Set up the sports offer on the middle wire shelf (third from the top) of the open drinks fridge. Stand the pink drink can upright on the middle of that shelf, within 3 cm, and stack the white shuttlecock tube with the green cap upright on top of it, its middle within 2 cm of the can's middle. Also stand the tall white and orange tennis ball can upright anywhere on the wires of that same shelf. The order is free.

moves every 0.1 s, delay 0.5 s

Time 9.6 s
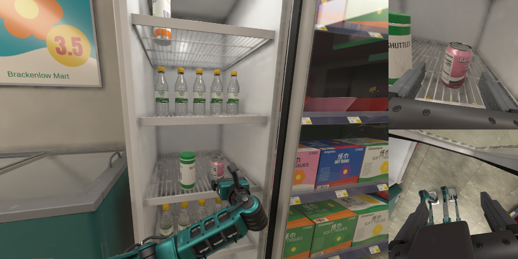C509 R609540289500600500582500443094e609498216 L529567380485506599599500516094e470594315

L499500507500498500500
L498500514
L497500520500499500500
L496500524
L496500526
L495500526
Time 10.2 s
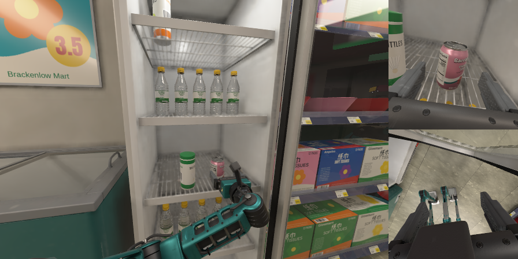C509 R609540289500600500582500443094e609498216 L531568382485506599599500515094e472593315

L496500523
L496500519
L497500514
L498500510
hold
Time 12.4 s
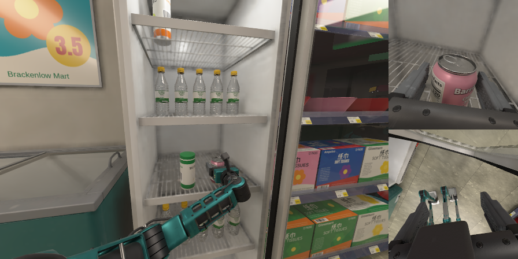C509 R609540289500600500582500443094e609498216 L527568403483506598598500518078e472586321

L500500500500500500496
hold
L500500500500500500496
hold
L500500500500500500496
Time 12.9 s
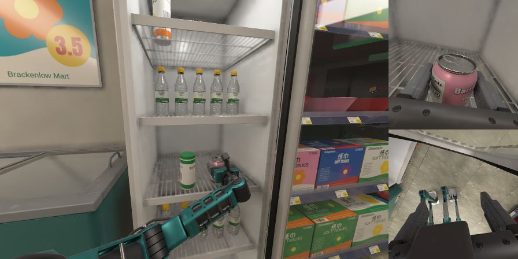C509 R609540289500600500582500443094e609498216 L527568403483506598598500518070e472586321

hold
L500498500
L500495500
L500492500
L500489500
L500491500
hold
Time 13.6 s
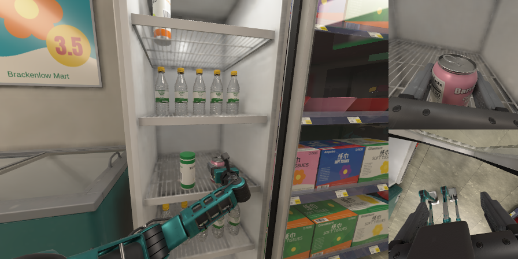C509 R609540289500600500582500443094e609498216 L527568403483506598598500518067e472586321

L500498499
hold
hold
L498497506500499500500
L495494512500498500500
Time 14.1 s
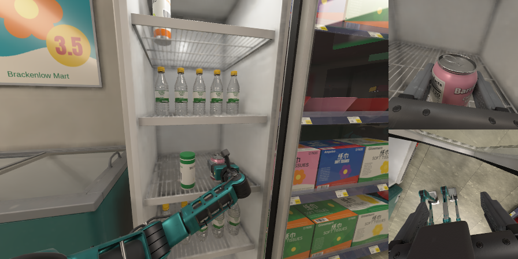C509 R609540289500600500582500443094e609498216 L527565403483507598598500518067e472585322

L492492518500497499500
L489490523500496500500
L487490529500495500500
L485492532500495500500
L483495534500495500500
L481497534501495500500
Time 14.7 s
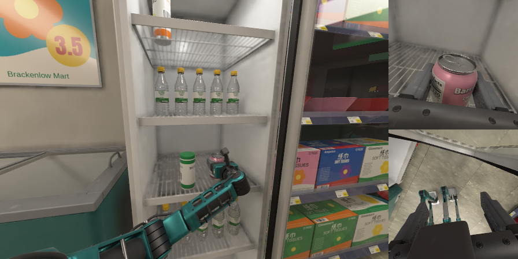C509 R609540289500600500582500443094e609498216 L526563405481507598598500519067e473584323

L480500532501495500505
L479503529500496500500
L479505526500497500500
L480505522500497500500
L482506518500497500500
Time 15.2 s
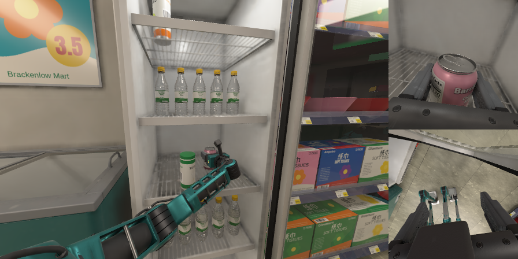C509 R609540289500600500582500443094e609498216 L518560422472507596596500528067e476575327

L484505514
L487504511500499500500
L489504509
L494506505
L497508502
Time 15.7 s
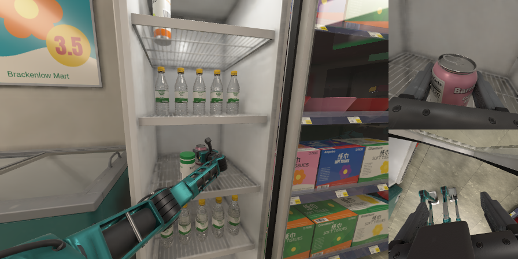C509 R609540289500600500582500443094e609498216 L507562437464507593593500536066e478566331

L499509500500499500505
L500509500
L500505500500500500500
L500502500
hold
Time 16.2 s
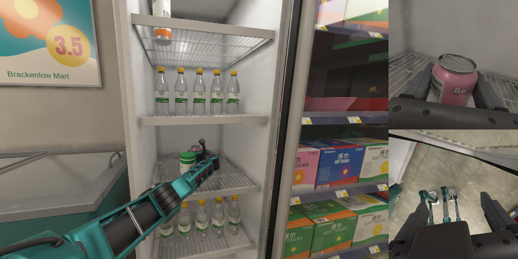C509 R609540289500600500582500443094e609498216 L500565443463507592593500538065e479563332

hold
hold
hold
L500501500500500500529
hold
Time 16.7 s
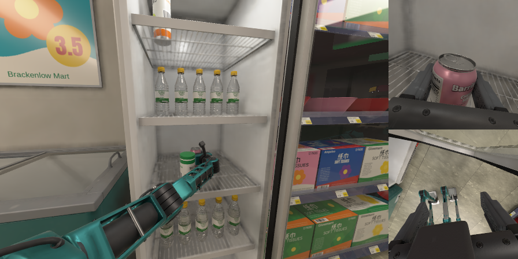C509 R609540289500600500582500443094e609498216 L500568443462506592593500538065e480563332

hold
hold
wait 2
L501499497
L504499489
L508501481
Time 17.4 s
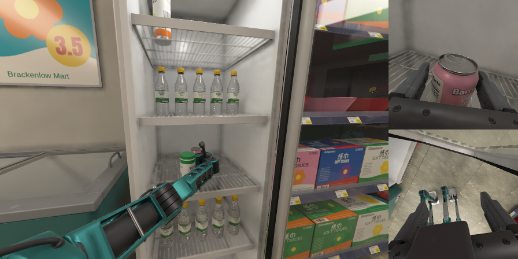C509 R609540289500600500582500443094e609498216 L500568443462506592593500538086e480563332

L511501473
L515500466500499500500
L520501460500498501500
L523502455500497501500
L523503454500496500500
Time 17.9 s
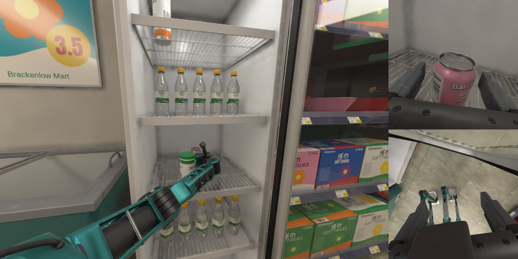C509 R609540289500600500582500443094e609498216 L502568440462506592593500538094e478566331

L519503455501496500500
L514503457501497500500
L507504462501497501500
L501503466501497501500
L495503468502497501500
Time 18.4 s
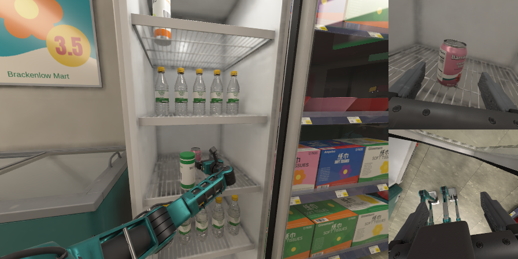C509 R609540289500600500582500443094e609498216 L511569419460507591591500540094e475578326

L487504468502498501500
L481505469502498501500
L477505472502498501500e479519487
L476504476502498501500e482521482
L477504481e486520481
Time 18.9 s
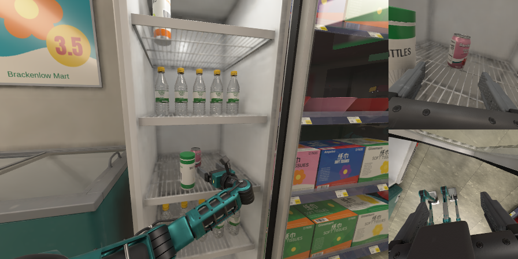C509 R609540289500600500582500443094e609498216 L516570398455505589589500545094e476586320

L481503486501498501500e489515484
L485502490e492510488
L491501494e495506492
hold
hold
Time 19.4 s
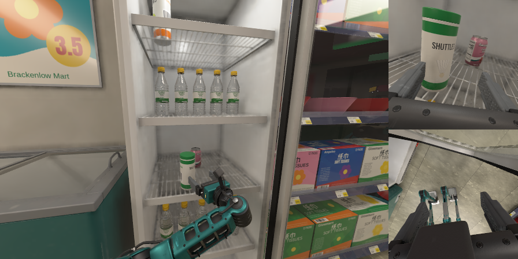C509 R609540289500600500582500443094e609498216 L505573382453502588588500547094e466596313

hold
hold
L497500505500501499500
L493500511501502499500
L489501516
L488501520500501500500
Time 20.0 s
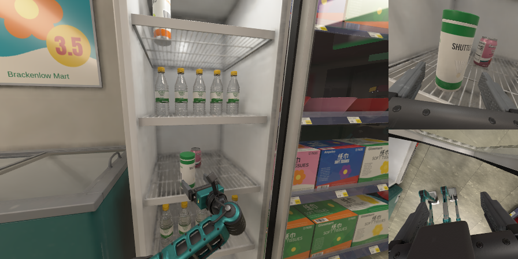C509 R609541289500600500582500443094e609498216 L499574379451500587587500549094e462601308

L488500522
L488499522
L490500519
L492500516
L494500512
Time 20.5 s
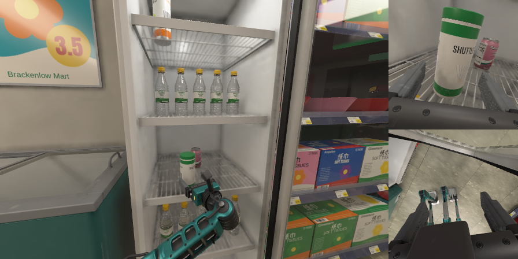C509 R609541289500600500582500443094e609498216 L496574384453500588588499547094e459601309

L496500508
L498500504
hold
L500500500
hold
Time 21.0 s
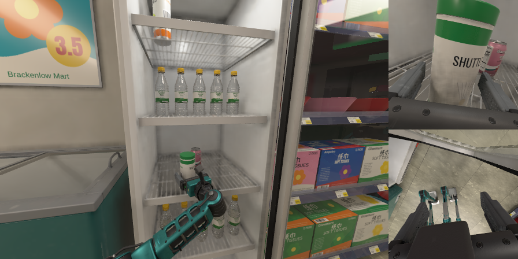C509 R609541289500600500582500443094e609498216 L491574394453500588588499547094e456598312

L500500500500500500497
hold
hold
L500500500500500500497
hold
L500500500500500500497
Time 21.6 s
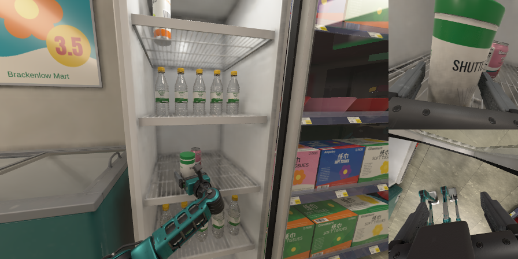C509 R609541289500600500582500443094e609498216 L490574396453500588588499547094e455598313

hold
L500500500500500500497
hold
L500500500500500500497
hold
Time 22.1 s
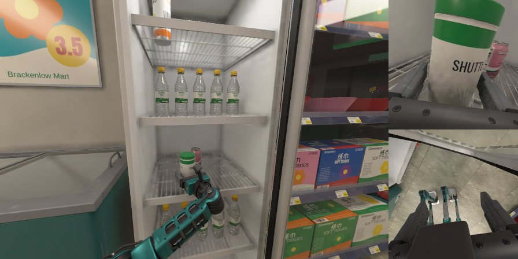C509 R609541289500600500582500443094e609498216 L490574396453500588588499547085e455598313

L500500500500500500497
hold
L500500500500500500497
hold
L500500500500500500497
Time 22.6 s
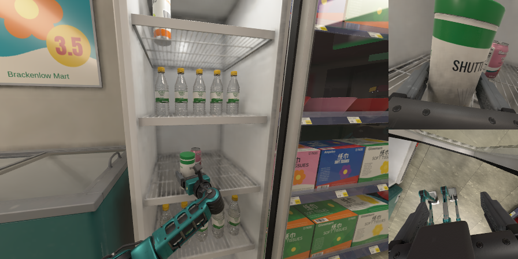C509 R609541289500600500582500443094e609498216 L490574396453500588588499547079e455598313

hold
L500500500500500500497
hold
hold
hold
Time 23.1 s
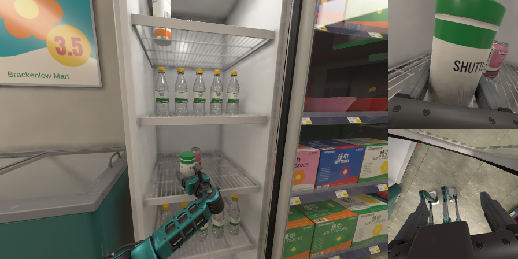C509 R609541289500600500582500443094e609498216 L490574396453500588588499547071e455598313

L500497500
L500494500
L500491500
L500492500
L500495500
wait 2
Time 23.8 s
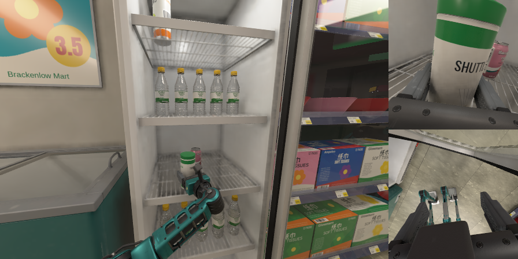C509 R609541289500600500582500443094e609498216 L490574396453500588588499547069e455598313

hold
L501495505500500501500
L503489510500501501500
L505483515
L506479518500502500500
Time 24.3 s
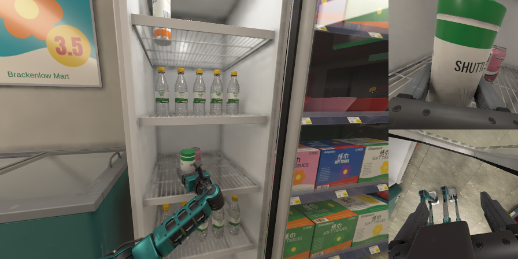C509 R609541289500600500582500443094e609498216 L490570396453500588588499547069e456597314

L506474520500503500500
L506469522500503500500
L506468525500503500500
L507470527500503500500
L506474529500503500500
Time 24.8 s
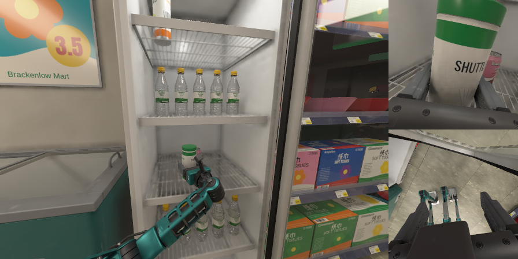C509 R609541289500600500582500443094e609498216 L491565401454500589589500546069e458594316

L507477531500503500500
L507482534500504500500
L507487535500504500500
L506493533500503500500
L506496530500503500500
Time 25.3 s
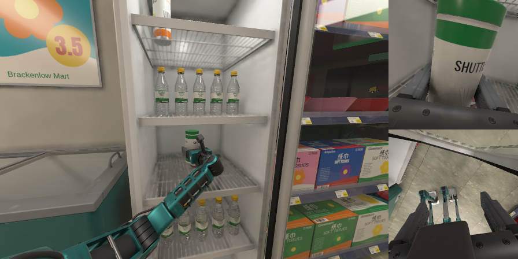C509 R609541289500600500582500443094e609498216 L495549415459500591591500541069e464584325

L505499527500503500500
L504501523
L504502518500502500500
L504502514
L502505509
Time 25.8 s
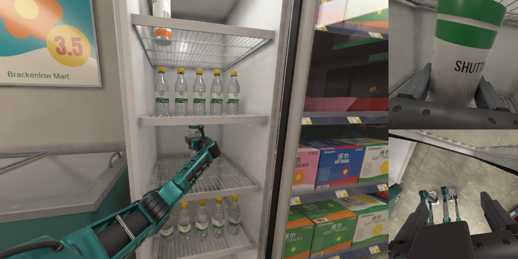C509 R609541289500600500582500443094e609498216 L498541433464500593593500536069e471570331

L501508504500501500500
L500509501
L500508500
hold
hold
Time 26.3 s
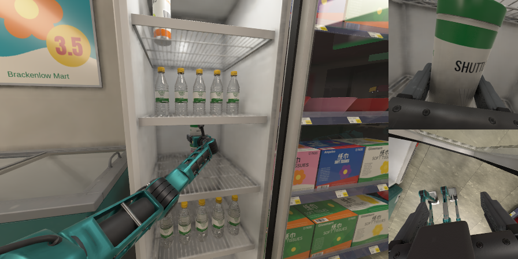C509 R609541289500600500582500443094e609498216 L500542444466500594594500534069e477560333

hold
L500501500500500500525
hold
hold
L500500500
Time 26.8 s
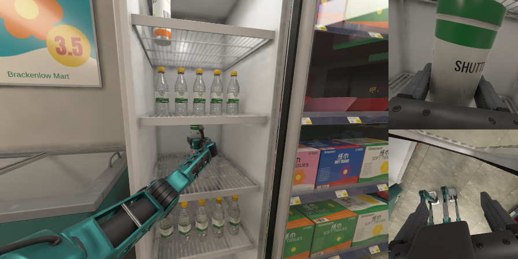C509 R609541289500600500582500443094e609498216 L500545444467500594594500533069e477561333

hold
hold
L501500496
L503500490
L506500483
L508500477
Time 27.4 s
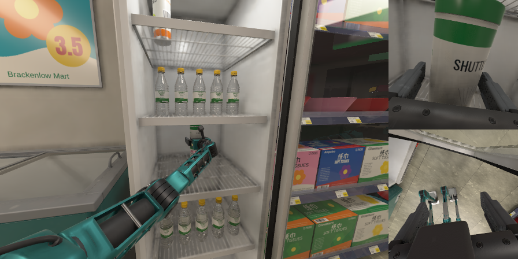C509 R609541289500600500582500443094e609498216 L500545444467500594594500533094e477561333

L509500469
L510500463501500500500
L510499458501501500500
L510499454
L510498452500501500500
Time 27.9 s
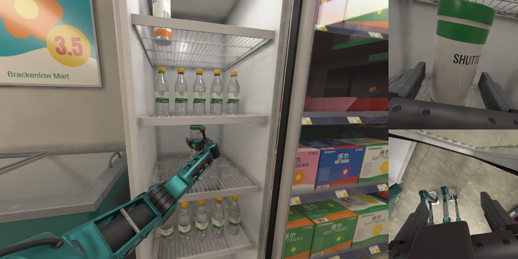C509 R609541289500600500582500443094e609498216 L502545439467500594594500533094e475565332

L510497452
L509495452500501500500
L509492453
L509489455501501500500
L508488458
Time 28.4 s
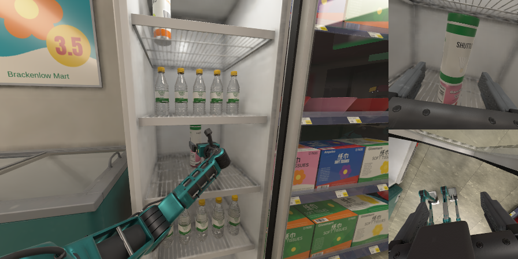C509 R609541289500600500582500443094e609498216 L507545416469500595595500531094e471578327

L507487462500501500500
L506486468
L505486473
L504488478501500500500
L503490483
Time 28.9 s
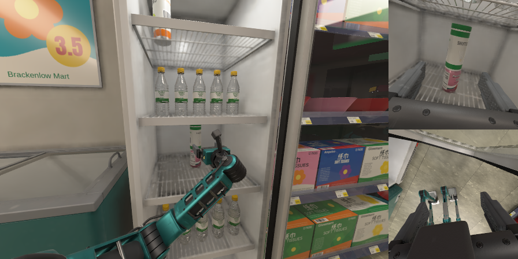C509 R609541289500600500582500443094e609498216 L512541391471499596596500529094e471586322

L502492488
L501495493
L501498497500501500500
hold
hold
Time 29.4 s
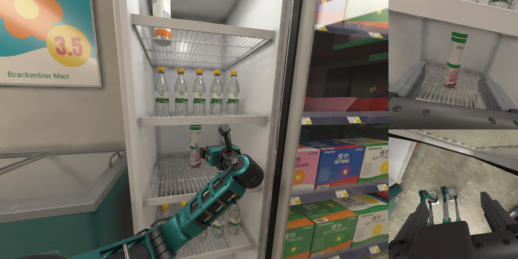C509 R609541289500600500582500443094e609498216 L515534375472499596596500528094e477586320

hold
R500499500 L500499501
R500496500e500496500 L500496500e501496500
R500490500e500490500 L500491500e501491499
R500486500e500485500 L500486500e500486499
R500482500e500481500 L500482500e500482500
R500478500e500479500 L500478500e501479501
